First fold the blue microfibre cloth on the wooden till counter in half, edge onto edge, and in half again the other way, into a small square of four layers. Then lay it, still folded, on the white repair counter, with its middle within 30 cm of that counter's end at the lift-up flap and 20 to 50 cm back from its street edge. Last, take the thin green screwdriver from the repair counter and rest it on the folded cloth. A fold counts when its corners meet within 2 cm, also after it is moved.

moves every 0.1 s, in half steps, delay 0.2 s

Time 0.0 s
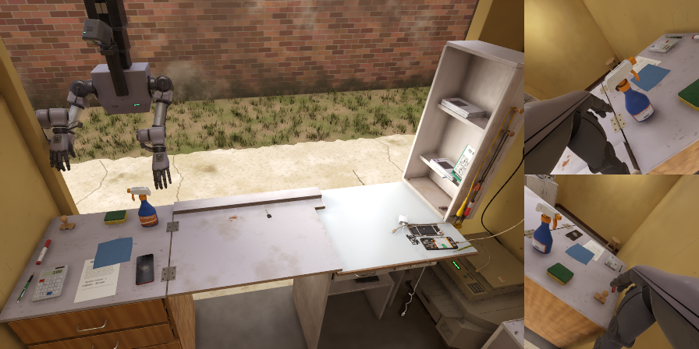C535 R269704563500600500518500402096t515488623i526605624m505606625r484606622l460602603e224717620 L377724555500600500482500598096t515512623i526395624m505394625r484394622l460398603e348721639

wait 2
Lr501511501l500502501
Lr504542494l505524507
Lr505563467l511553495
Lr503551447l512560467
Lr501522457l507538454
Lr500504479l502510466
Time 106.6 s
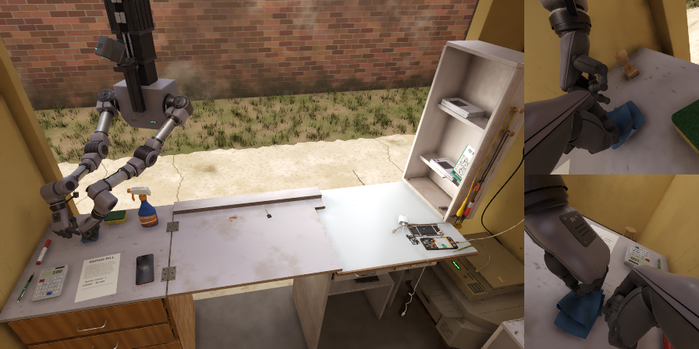C535 R290762499520597517519513403000t522543581i520545624m505543574r489540566l473537560e287706593 L308766500501600497596500527000t514455624i521448626m505450624r488457556l472460551e355706581

R501518502
R500510500
hold
hold
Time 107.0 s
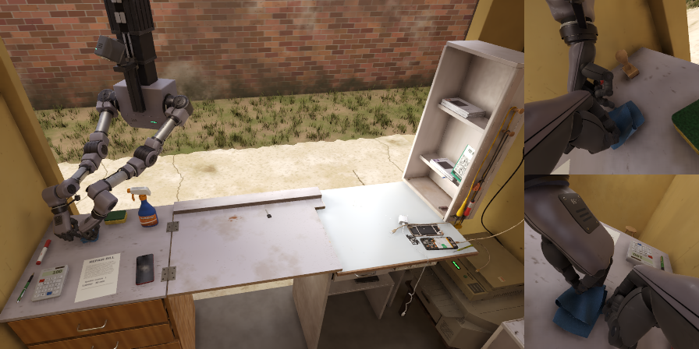C535 R290766499520597517519513403000t522543581i520545624m505543574r489540566l473537560e287705593 L308766500501600497596500527000t514455624i521448626m505450624r488457556l472460551e355706581

hold
R503506500
R503512500
hold
R500506503i500502501
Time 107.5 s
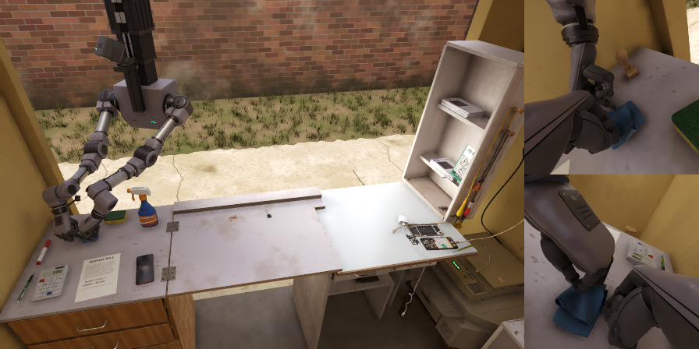C535 R290767499520597517519513403000t522543581i520545624m505543574r489540566l473537560e287705593 L308766500501600497596500527000t514455624i521448626m505450624r488457556l472460551e355706581

R496506508t499501499
R493506511t499501500
R491506515t499501500i500504501
R490508516
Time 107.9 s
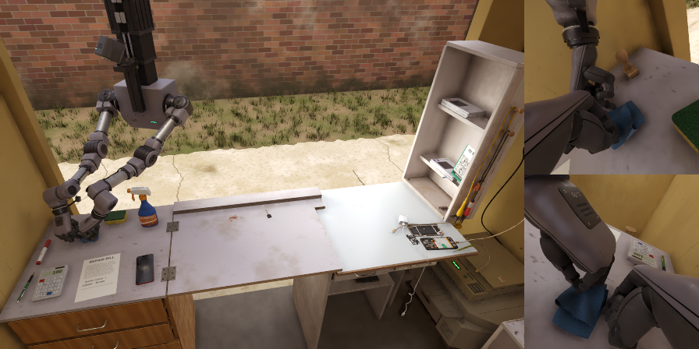C535 R290767499520597516519512403000t522544580i520545624m505543574r489540566l473537560e287706593 L308766499501600497596500527000t514455624i521448626m505450624r488457556l472460551e355706581

R491508518i500503501
R492508519i500505502
R494510521
R495510519i500501500
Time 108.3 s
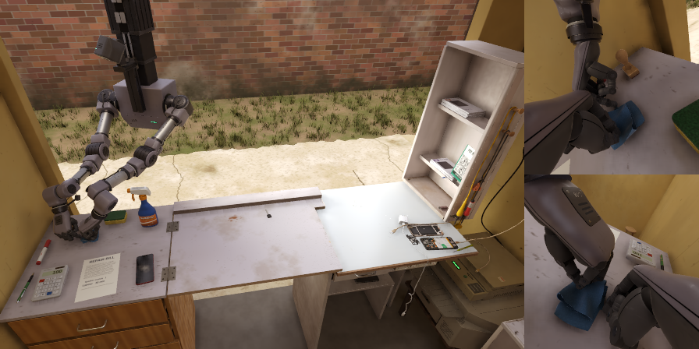C535 R288766501520597516519512403000t521544580i521549625m505543574r489540566l473537560e287711596 L308766499501600497596500527000t515455624i521448626m505450624r488457556l472460551e355706580

R495512517i500498499
Ri500498500
Ri500498499
Ri500498499
